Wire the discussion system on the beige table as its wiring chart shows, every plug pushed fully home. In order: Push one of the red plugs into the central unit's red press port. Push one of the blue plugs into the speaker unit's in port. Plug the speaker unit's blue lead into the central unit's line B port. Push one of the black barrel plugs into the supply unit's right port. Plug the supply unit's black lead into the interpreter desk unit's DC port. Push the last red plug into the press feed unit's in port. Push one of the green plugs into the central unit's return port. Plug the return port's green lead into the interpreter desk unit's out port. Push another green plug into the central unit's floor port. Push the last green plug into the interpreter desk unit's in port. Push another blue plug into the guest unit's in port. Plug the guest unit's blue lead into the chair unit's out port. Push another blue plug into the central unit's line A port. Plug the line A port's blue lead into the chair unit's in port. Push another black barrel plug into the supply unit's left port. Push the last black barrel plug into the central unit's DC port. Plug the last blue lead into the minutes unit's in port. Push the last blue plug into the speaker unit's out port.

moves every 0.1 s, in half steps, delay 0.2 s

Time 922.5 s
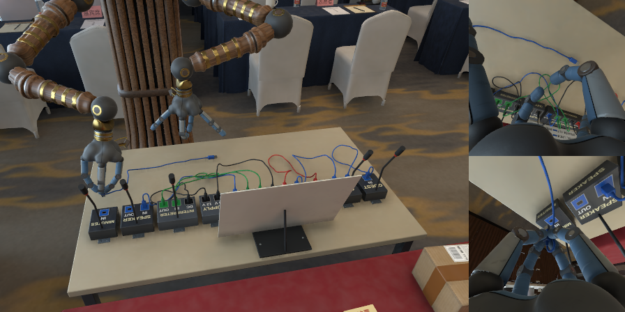C536 R385707483482593469525474407006t500488678i514501679m500514678r485499678e306623550 L452697558500600500515500599024t500522663i646500658m500478663r354500658e541599605

R498508496
hold
hold
hold
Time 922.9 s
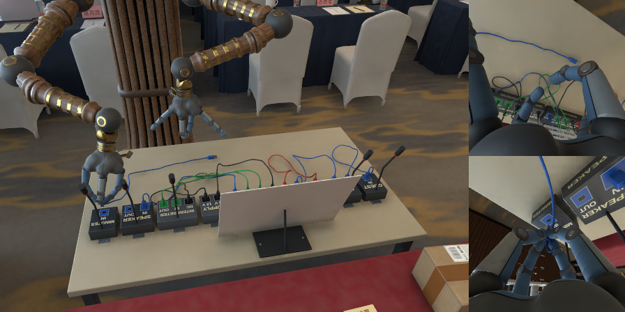C536 R385711479480593468525474407006t500488678i514501679m500514678r485499678e308624549 L452697558500600500515500599024t500522663i646500658m500478663r354500658e541599605

hold
R500500500 L499500502
R498500499 L496500502
hold
hold
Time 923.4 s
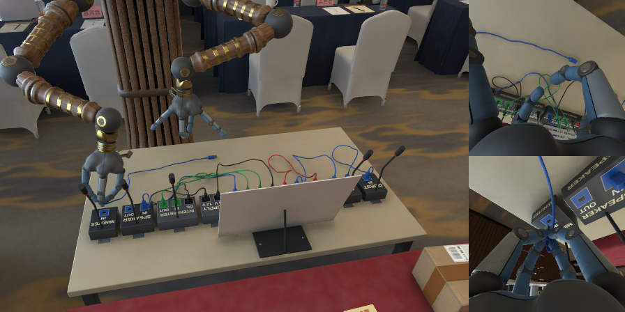C536 R385711479480593468525473407006t500488678i514501679m500514678r485499678e308624550 L452697558500600500515500599024t500522663i646500658m500478663r354500658e541599605

hold
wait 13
R498506499500494500500
R500516497500490497500
R498520496500492497500
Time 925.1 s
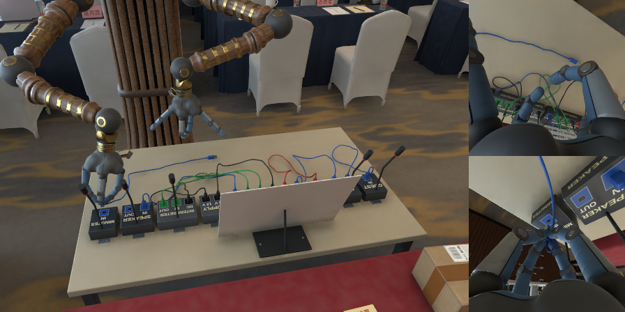C536 R385711478481593468525473407006t500488678i514501679m500514678r485499678e308625550 L452697558500600500515500599024t500522663i646500658m500478663r354500658e541599605

R500518497
R501514498e512502497
R500512500
R499510502
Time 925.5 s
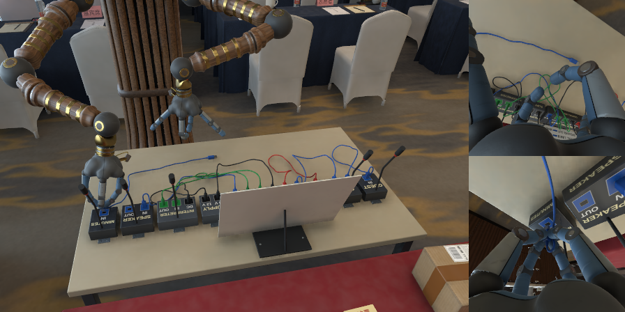C536 R385716477483593467530473408006t500488678i514501679m499514678r485499678e308626550 L452697558500600500515500599024t500522663i646500658m500478663r354500658e541599605

R499510502
hold
hold
hold
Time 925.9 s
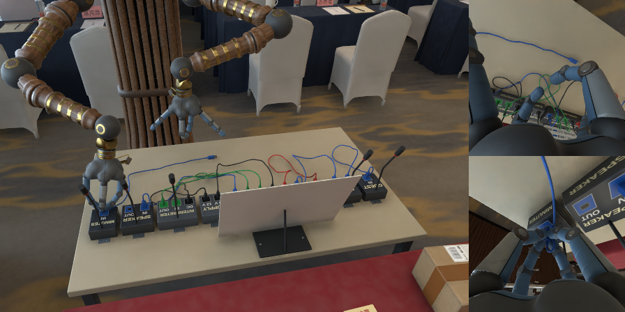C536 R385718477483593467530473408006t500488678i514501679m499514678r485499678e308627550 L452697559500600500515500599024t500522663i646500658m500478663r354500658e541599605

hold
R499510502
R499518502
R498522503
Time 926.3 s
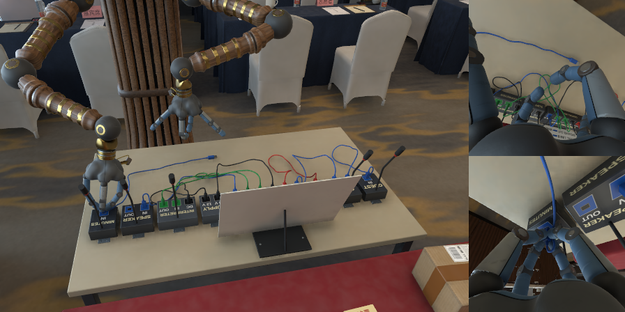C536 R385719477483593467530473408006t500488678i514501679m499514678r485499678e308627550 L452697558500600500515500599024t500522663i646500658m500478663r354500658e541599605

R498528503
hold
R499518502
hold
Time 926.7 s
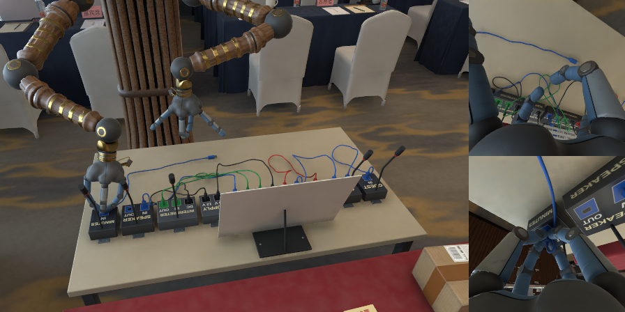C536 R385721477483593467530473409005t500489678i513502678m499514678r485500678e309628551 L452697559500600500515500599024t500522663i646500658m500478663r354500658e541599605

hold
R497510500
R497504500t500527481i462498469m501460469r539500470
Rt500519486i471498478m501470478r530501479
R499504502t500503496i491498493m501491493r510501493
Rt500491501i507499500m501506500r495501501
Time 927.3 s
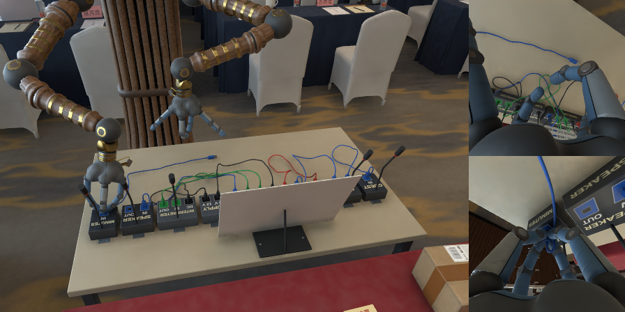C536 R385720477483593467530473408006t500489678i513502678m499514678r485499678e309629551 L452697558500600500515500599024t500522663i646500658m500478663r354500658e541599605

Rt500489502i509499501m501509501r492501501
Rt500489503i509498502m501509502r492501502
R498500503t500494501i509498502r495500501
Rm500501500r499500500
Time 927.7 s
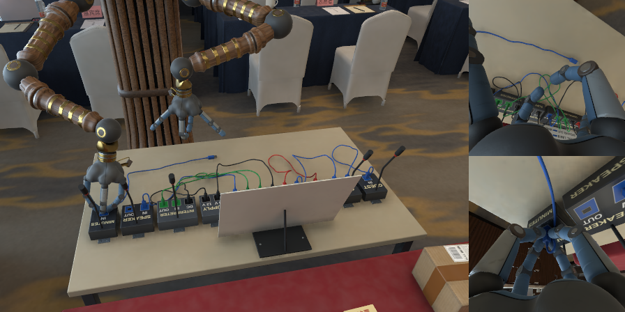C536 R385721477483593467530473408017t500482678i517501677m500518678r481500678e309629551 L452697558500600500515500599024t500522663i646500658m500478663r354500658e541599605

R499498504t500493501i510499502m500502500r498500500
R501478506t500489502i514499503m500505500r495500500
R503454510t500489501i513499502e497476490
R508438519t500498500r496500500e497468488
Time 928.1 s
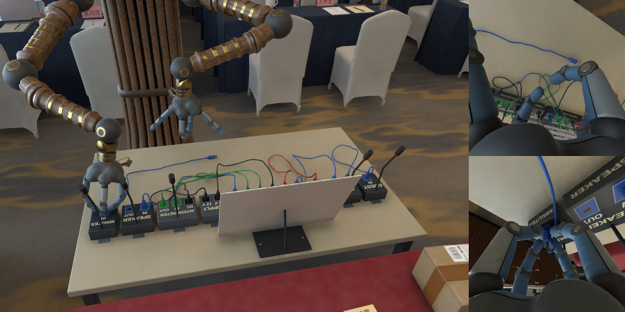C536 R385720477483593467530473408027t500477678i523500678m500523679r477500679e309629551 L452697558500600500515500599024t500522663i646500658m500478663r354500658e541599605

R513434528t500503500i498500500e497472490
R520430539t500504500i495500500e499474492
R522432543i494501499e502476491
R513456528
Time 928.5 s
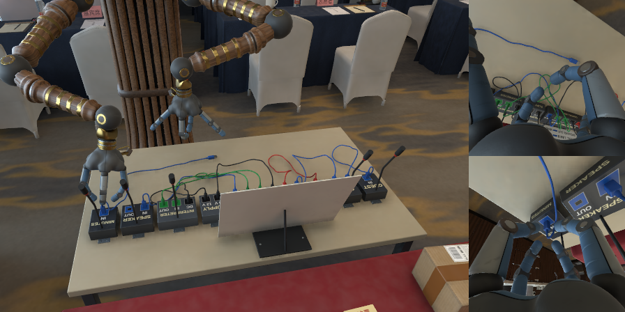C536 R387709481483593467530473409039t500469679i535499680m500528679r472500679e306623549 L452697558500600500515500599024t500522663i646500658m500478663r354500658e541599605

hold
hold
L499500502
R499496504500496500500 L505500507500498500500
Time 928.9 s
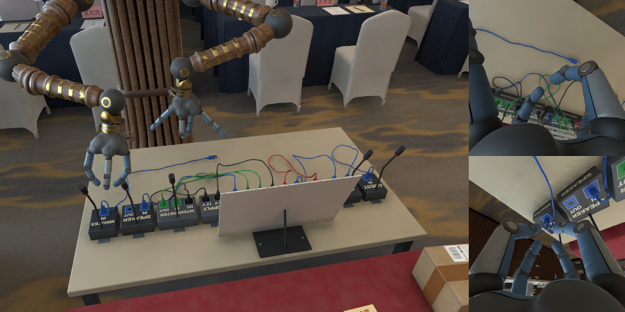C536 R390699486483593467530473408037t500471679i529500679m500528679r471500679e305619548 L452697559500600500515500599024t500522663i646500658m500478663r354500658e541599605

R495488522505484497500 L532508520500488500500
R492480539509472495500 L561516536500476500500
R490476545511468493500 L573520543498470499500e547510573
R488478547511466493500 L573520543498470499500e543504572
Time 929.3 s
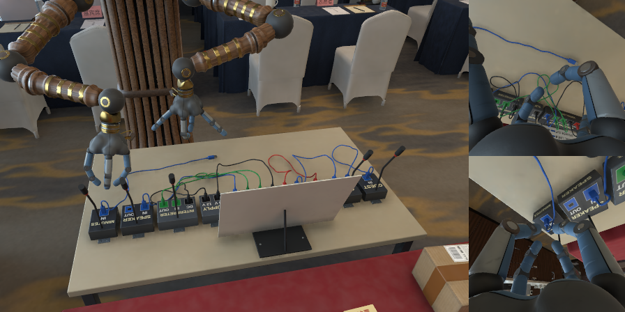C536 R390699488486594468534474410037t500471679i529500679m500528679r471500679e303619549 L455698560500600500511500599024t500522663i646500658m500478663r354500658e543599608

R488480544509466492500 L567526538500470500500e535510568
R488480541510466490500 L559534531500472500500e527518562
R488480541509466489500 L546546526500482500500e515524545
R489482540506466489500 L531558519500492500500
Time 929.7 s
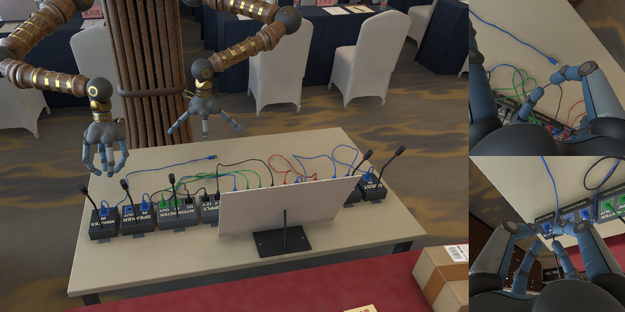C536 R388693500500596473558478421037t500471679i529500679m500528679r471500679e288616554 L473704570500600500485500599024t500522663i646500658m500478663r354500658e555603629

R489486537506466489500e457494522 L515572510
R490488533506464489500 L503576502
R490492525503464490500 L498548503501500498500
R493494522501466488500 L498514503
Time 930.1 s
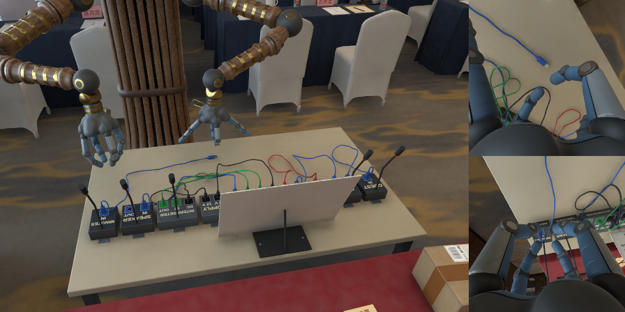C536 R387690507513597478573476436037t500471679i529500679m500528679r471500679e280615558 L479716573499600500479500598024t500522663i646500658m500478663r354500658e556609633

R491494524503466487500
R491494524501466486500
R493494522498466486500e470506525
R493496522497466488500
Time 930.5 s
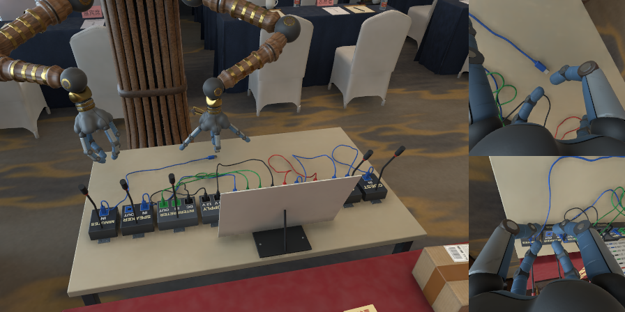C536 R385688513528595486586469460037t500471679i529500679m500528679r471500679e269617566 L479723573500600500479500598024t500522663i646500658m500478663r354500658e554613633

R493494522497468488500
R493494522497468485500
R493494522495468483500
R493496522495468483500
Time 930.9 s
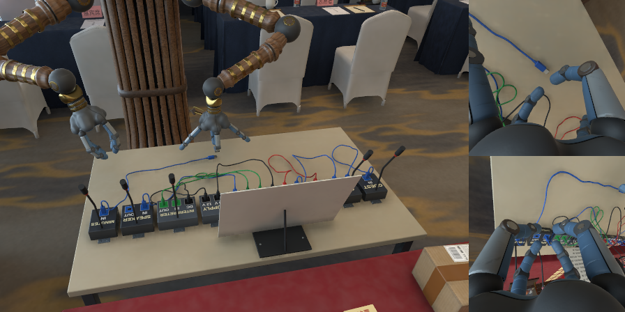C536 R384687518540591492590460484037t500471679i529500679m500528679r471500679e263619573 L479723573500600500479500598024t500522663i646500658m500478663r354500658e554613633

R493496522492468484500
R493496522491468483500e482518529
R493494522491470483500e484520530
R493496522491470483500e488528531
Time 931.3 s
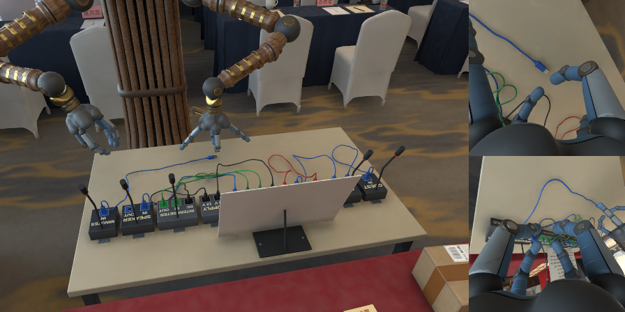C536 R383686523552585499585448509037t500471679i529500679m500528679r471500679e257623580 L479723573500600500479500598024t500522663i646500658m500478663r354500658e554613633

R494496523489470481500
R494496523489472481500
R494496523489472481500
R494496523488472480500
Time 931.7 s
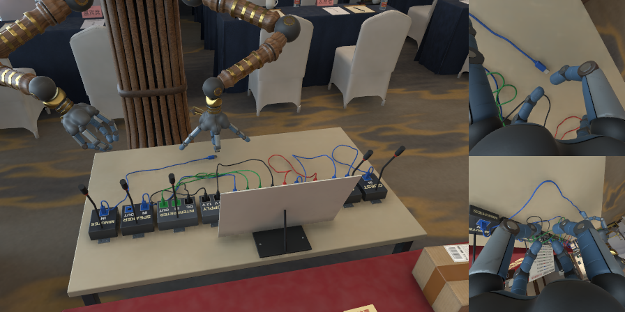C536 R382685528563578506573439532037t500471679i529500679m500528679r471500679e254630588 L479723573500600500479500598024t500522663i646500658m500478663r354500658e554613633

R493496522486474479500
R494494523486474479500
R494494523486474479500
R495496522485474478500
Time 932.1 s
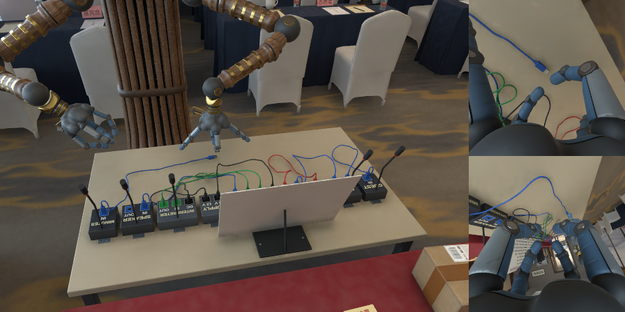C536 R381684533572568512554434552037t500471679i529500679m500528679r471500679e254639596 L479723573500600500479500598024t500522663i646500658m500478663r354500658e554613633

R494498523485476478500e507536526
R494496523485478478500
R494496523483478476500
R494496523483478476500
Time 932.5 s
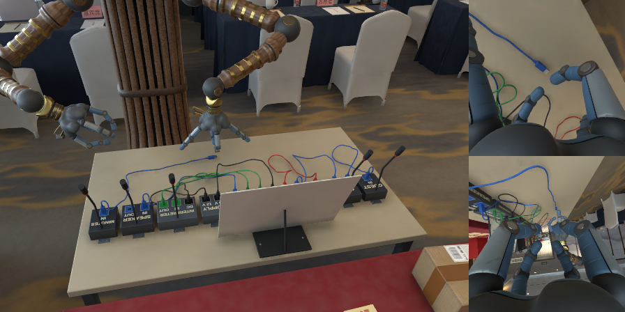C536 R380683538580557519531434568037t500471679i529500679m500528679r471500679e255647604 L479723573500600500479500598024t500522663i646500658m500478663r354500658e554613633

R494498523483480476500
R495496522482482478500
R499496514488490486500
hold
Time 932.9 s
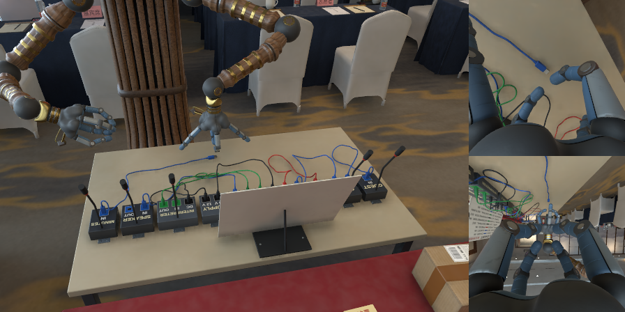C536 R379682543586545525508441580037t500471679i529500679m500528679r471500679e259656611 L479723573500600500479500598024t500522663i646500658m500478663r354500658e554613633

hold
L498526499
L498552499500502500500e487528490
L497556500500504500500
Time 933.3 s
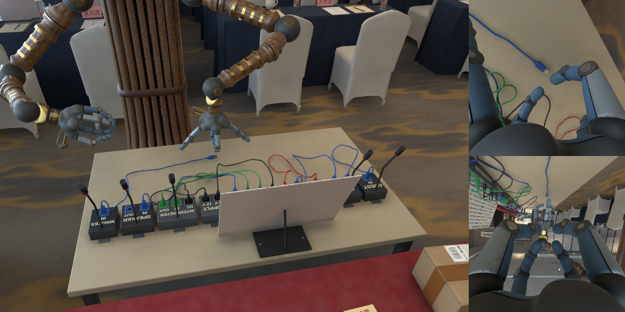C536 R379682544587542526503443582037t500471679i529500679m500528679r471500679e259657612 L479723573500600500479500598024t500522663i646500658m500478663r354500658e554614632

L500546500
L499538502
L499528502
L500514503
